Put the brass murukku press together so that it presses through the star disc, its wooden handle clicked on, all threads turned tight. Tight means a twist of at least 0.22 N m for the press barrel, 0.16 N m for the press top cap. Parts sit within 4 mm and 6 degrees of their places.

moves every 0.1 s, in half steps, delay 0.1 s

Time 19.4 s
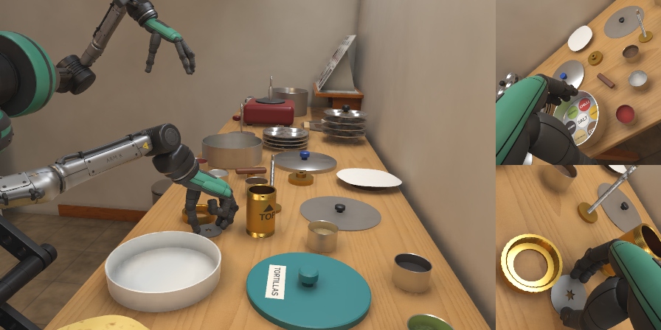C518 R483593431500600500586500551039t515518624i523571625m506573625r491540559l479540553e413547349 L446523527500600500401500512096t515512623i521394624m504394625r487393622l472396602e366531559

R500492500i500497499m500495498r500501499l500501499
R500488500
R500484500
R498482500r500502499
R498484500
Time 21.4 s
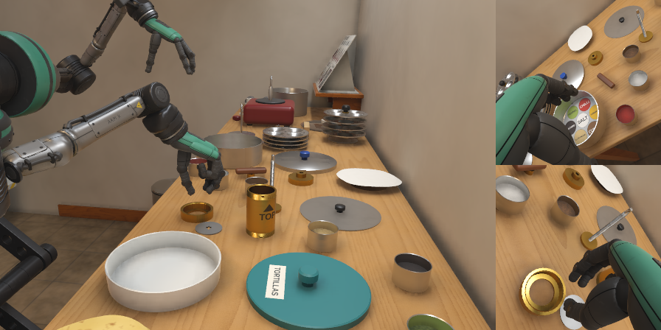C518 R476577443499600500588501548022t515529624i523565625m507566625r490540565l479539558e417542356 L446523527500600500401500512096t515512623i521394624m504394625r487393622l472396602e366531559

R501500496t500495501i500505500m500505500
R508504486t500489501i500511500m500510500
R513508475t500485500i500515500m500515500
R518512466t500483500i500516500m500516500
R517512464
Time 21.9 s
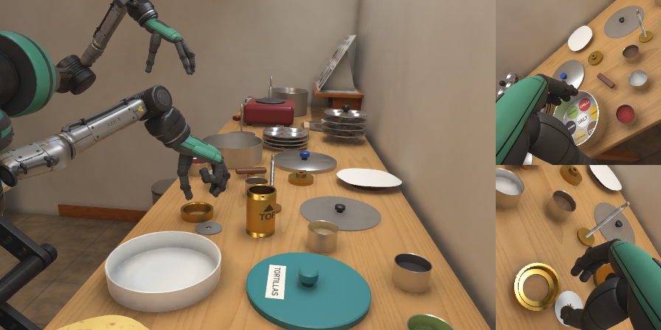C518 R478579440499600500588501548047t515516624i524578625m507578625r490540566l479539559e417542354 L446523527500600500401500512096t515512623i521394624m504394625r487393622l472396602e366531559

R518510466500502498500
R513506475
R506504487
hold
hold
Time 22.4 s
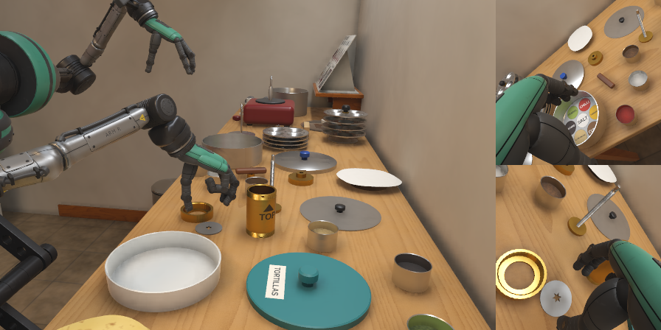C518 R481581433500600500588500548064t515507624i524586625m507586625r490540566l479539559e415543350 L446523527500600500401500512096t515512623i521394624m504394625r487393622l472396602e366531559

R502512500
R502526500
R500534500
R500534500
R500530500502500500500
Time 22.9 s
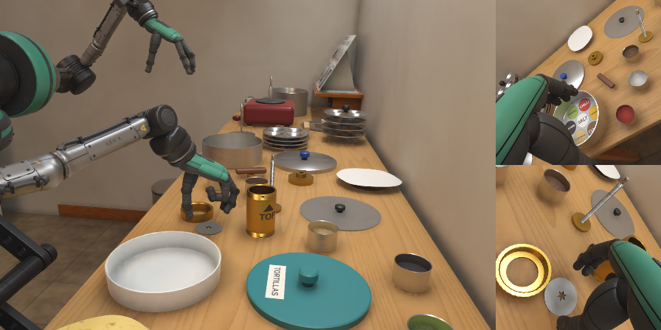C518 R482586433500600500588500548064t515507624i524586625m507586625r490540566l479539559e414545350 L446523527500600500401500512096t515512623i521394624m504394625r487393622l472396602e366531559

R498526500
R498522500
R500516500
R500508500
hold
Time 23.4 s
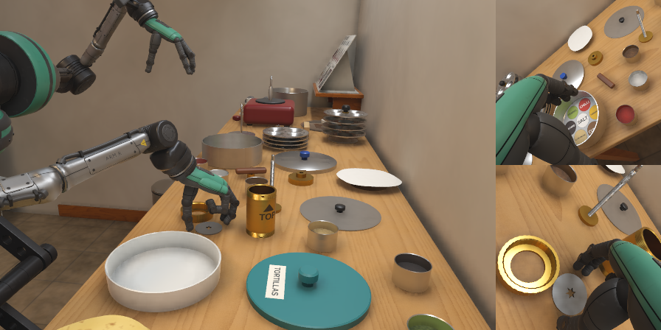C518 R482592433500600500588500548064t515507624i524586625m507586625r490540566l479539559e413548350 L446523527500600500401500512096t515512623i521394624m504394625r487393622l472396602e366531559

R500500500
hold
Rt500504500i500497500m500497500
R500502500t500509500i500492500m500492500
R500504500t500513500i500488500m500488500
R498504500t500511500i500488500m500488500
Rt500510500i500488500m500488500
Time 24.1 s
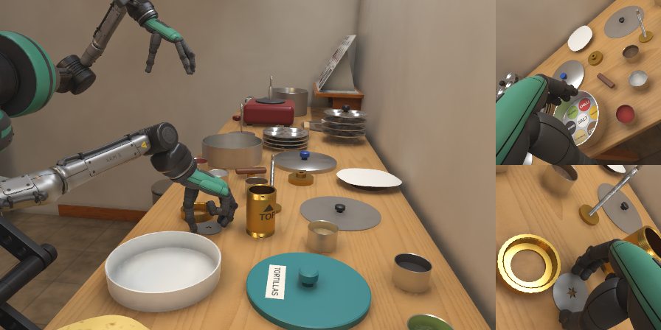C518 R482593433500600500588500548048t515515624i524578625m507578625r490540566l479539559e413549350 L446523527500600500401500512096t515512623i521394624m504394625r487393622l472396602e366531559

Rt500510500i500493500m500498500
Rt500500499i500499500m500498499
Rt500505499i499498499m500496498r500500499l500500499
Rt501508498i499496499m500494498r500500497l500500497
hold
R500502498r500500497l501501497
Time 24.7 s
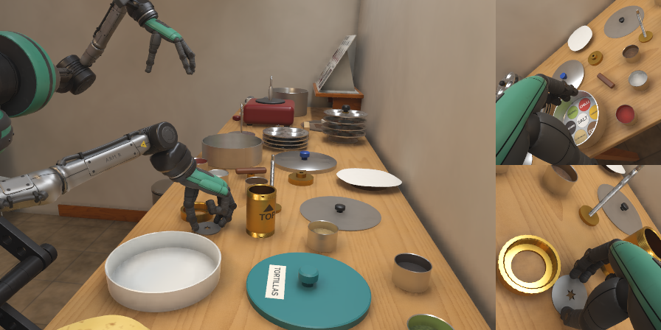C518 R482593434500600501588499548039t515519624i524570626m507574626r490541564l479539558e413549350 L446523527500600500401500512096t515512623i521394624m504394625r487393622l472396602e366531559

Rr500500497
Rl501501498
Rt501510498i499495499m500493498r500500497l500500498
R500500500t501514498i499493499m499492498l500500498
R500498500t501515497i499493498r500501497l500500498
R500496500l500501498
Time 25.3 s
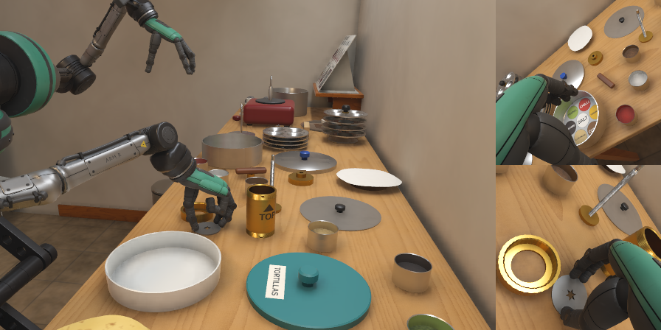C518 R482593433500600501588499548039t515518624i524570626m507574626r491540560l479540554e413549350 L446523527500600500401500512096t515512623i521394624m504394625r487393622l472396602e366531559

R500492500r499501498
R500488500l500501499
R498486500r499501499l500501499
R500484498
R500482498
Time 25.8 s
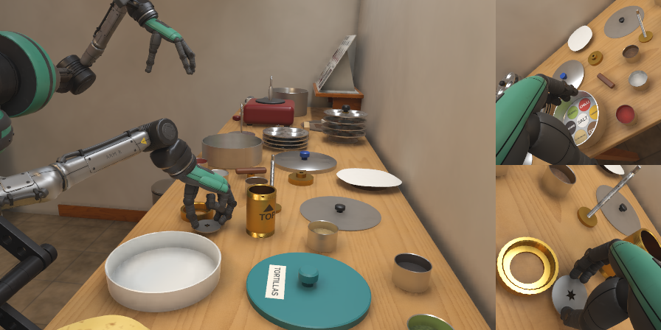C518 R482591433500600500588500548039t515518624i524570625m506574626r490542557l478542551e413548350 L446523527500600500401500512096t515512623i521394624m504394625r487393622l472396602e366531559

R500488500
hold
hold
hold
R500490500
R500482500
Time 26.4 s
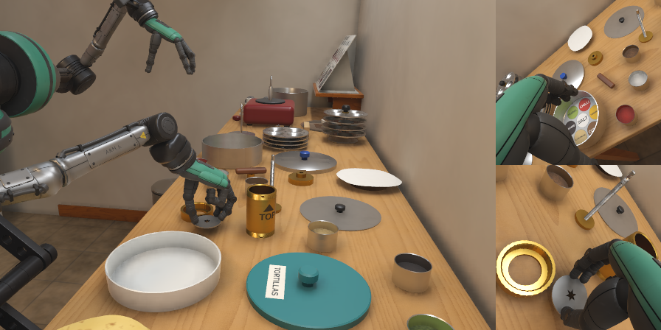C518 R482589433500600500588500548039t515518624i524570625m506574626r490542556l478542551e414547350 L446523527500600500401500512096t515512623i521394624m504394625r487393622l472396602e366531559

R500474500
R498472500
R498466502
R497464507
R489470518
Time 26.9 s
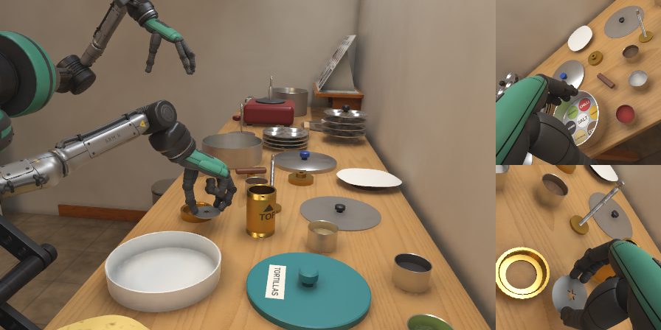C518 R482582434500600501588500548039t515518624i524570625m506574626r490542556l478542551e414545350 L446523527500600500401500512096t515512623i521394624m504394625r487393622l472396602e366531559

R482478532
R477488541
R476494543
R479496539e509492523
R482496534
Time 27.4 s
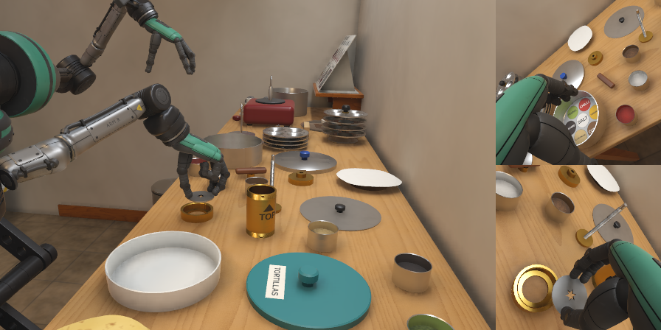C518 R478577441500600501588500548039t515518624i524570625m506574626r490542556l478542551e417543355 L446523527500600500401500512096t515512623i521394624m504394625r487393622l472396602e366531559

R485498527
R486500523
R492498514
hold
hold
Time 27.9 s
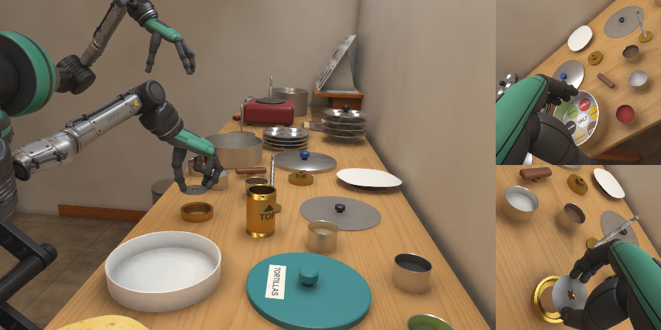C518 R474577448500600500588500548039t515518624i524570625m506574626r490542556l478542551e418542359 L446523527500600500401500512096t515512623i521394624m504394625r487393622l472396602e366530559

hold
R502512500
R502524502
R503528504
R501524504
R500524502
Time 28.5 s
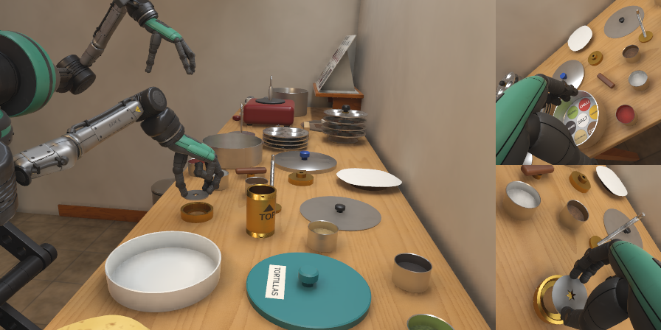C518 R474580449500600500588500548039t515518624i524570625m506574626r490542556l478542551e418544360 L446523527500600500401500512096t515512623i521394624m504394625r487393622l472396602e366530559

R500522500
R500518500
R500516500
R500514500
R500512498
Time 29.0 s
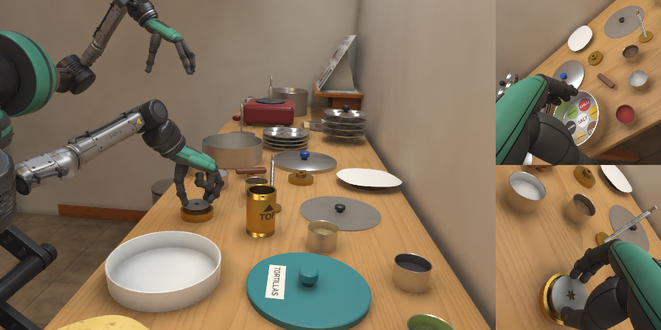C518 R474586449500600500588500548039t515518624i524570625m506574626r490542556l478542551e417547360 L446523527500600500401500512096t515512623i521394624m504394625r487393622l472396602e366530559

hold
R500502500
hold
hold
R500498500500498500500r500501499
Rt501507499i500501500m500499499r500500501l500499501
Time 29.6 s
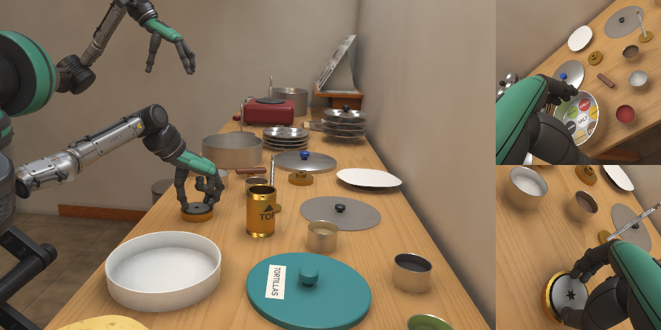C518 R474588449500600500588500548039t515518624i524570625m506574626r490542556l478542551e417548360 L446523527500600500401500512096t515512623i521394624m504394625r487393622l472396602e366530559

R500496498500498500500t500492501i500514501m501511500r500499504l501499503
R500492498t500482500i500522500m501519500r500499506l501498507
R500478500t500480500i500520500m500518500r500499505l501498506
R504462499500502500500r500500502
R509446494r500500502l500499502
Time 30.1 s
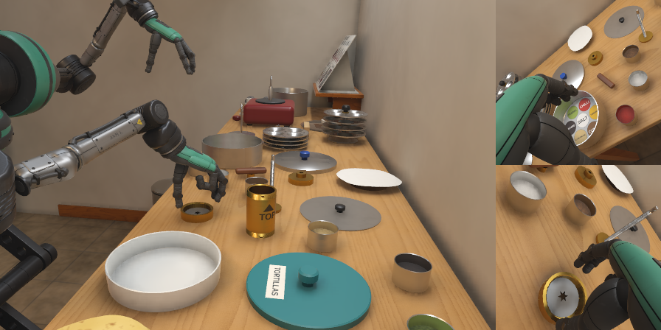C518 R474586449500600500587500549072t515504625i524591626m507591626r490541562l479540557e417547360 L446523527500600500401500512096t515512623i521394624m504394625r487393622l472396602e366530559

R520438488r500500502e512464500
R540438478r500500502l500500501
R559440470r500500502
R572448463
R580456460r500499501
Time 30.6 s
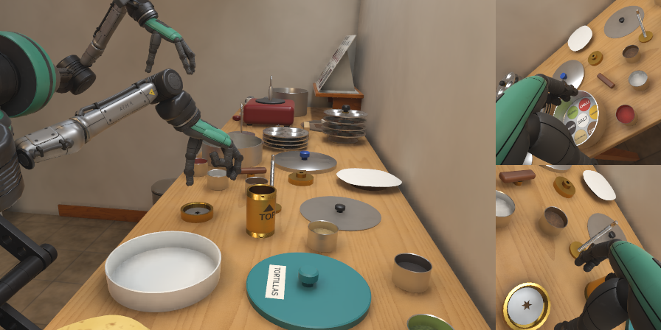C518 R484570444500600500588500548080t515499624i524594626m506594625r490541565l478539559e419539360 L446523527500600500401500512096t515512623i521394624m504394625r487393622l472396602e366531559

R580462460498500500500
R576464461
R566472465
R557482468
R542496477
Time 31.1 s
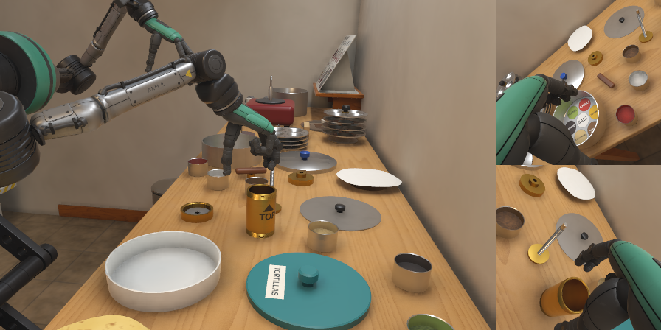C518 R504561434499600500588501548080t515499624i524594626m506594625r490540566l478539559e422532366 L446523527500600500401500512096t515512623i521394624m504394625r487393622l472396602e366531559

R529508484
R515508493
hold
hold
hold
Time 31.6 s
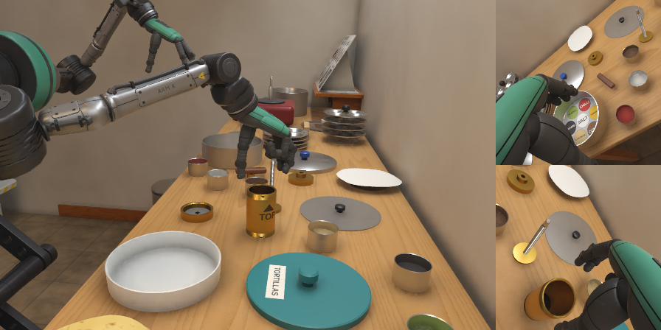C518 R509562431499600500588501548080t515499624i524594626m506594625r490540566l478539559e422530370 L446523527500600500401500512096t515512623i521394624m504394625r487393622l472396602e366531559

R498520498
R496540499502500498500
R498548500
R500542500e499514494
R500536500
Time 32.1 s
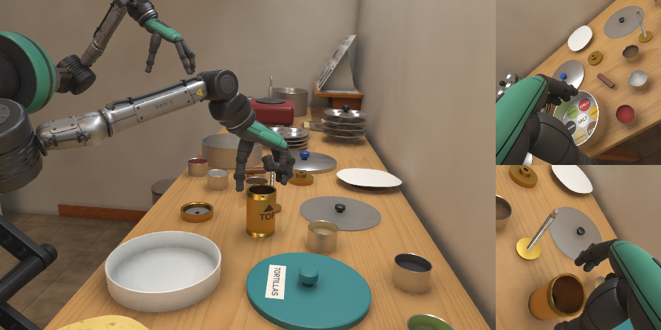C518 R509570431501600500588499548080t515499624i524594626m506594625r490540566l478539559e421534368 L446523527500600500401500512096t515512623i521394624m504394625r487393622l472396602e366531559

R498528498
R498516500
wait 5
R500498500
hold
hold
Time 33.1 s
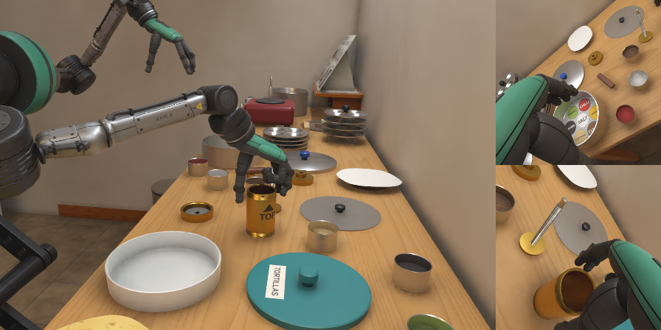C518 R509575431501600500588499548080t515499624i524594626m506594625r490540566l478539559e421536368 L446523527500600500401500512096t515512623i521394624m504394625r487393622l472396602e366531559

hold
Rt500506500i500496500m500495500
Rt500511500i500490500m500489500
Rt500512500i500490500m500488500
Rt500511500i500490500m500488500
Rt500509500i500491500m500495500
Rt500498500i500496500m500500499
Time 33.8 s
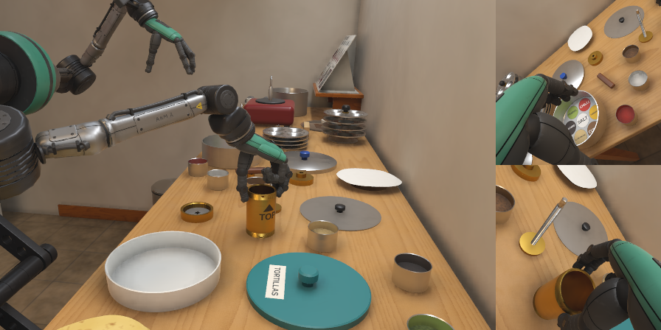C518 R509574431501600500588499548056t515511625i524583626m506582626r490540566l478539559e421536368 L446523527500600500401500512096t515512623i521394624m504394625r487393622l472396602e366531559

Rt500508499m500495498r500500499
Rt501520497i499492499m500489498r500500497l501500497
Rt502530494i499487498m500485497
Rr500500497
R498486500t502530494i499485498m500483497r500500497l501501498
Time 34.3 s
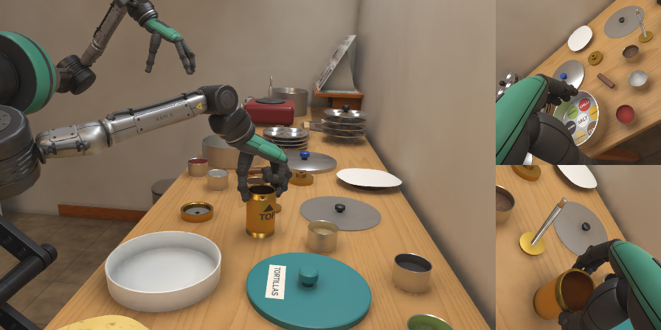C518 R509574431501600500588499548053t515513624i524581626m506581625r490540563l479539557e421536368 L446523527500600500401500512096t515512623i521394624m504394625r487393622l472396602e366531559

R498466500l501501498
R489446506500492500500r500500497l500500498
R472432514500478500500l500500498
R450438524500460500500r500501497l500500498
R427456535500444500500
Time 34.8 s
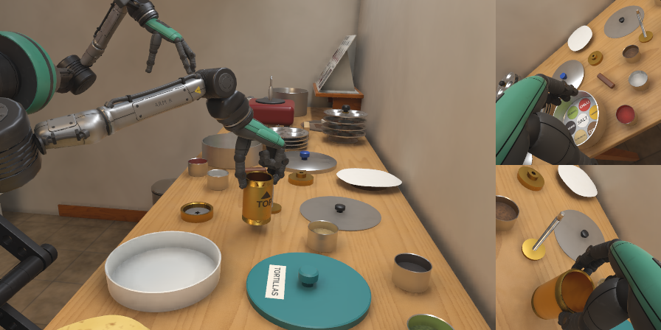C518 R506566433500600500584500554053t515512624i524580626m506580626r490540559l479540554e421533367 L446523527500600500401500512096t515512623i521394624m504394625r487393622l472396602e366531559

R412480542498434502500r500501498l500501498
R409490544498430502500
R414494541500434502500e497512496
R422498538500442502500r500501499l500501499e498508502
R433498531500454502500e499508504
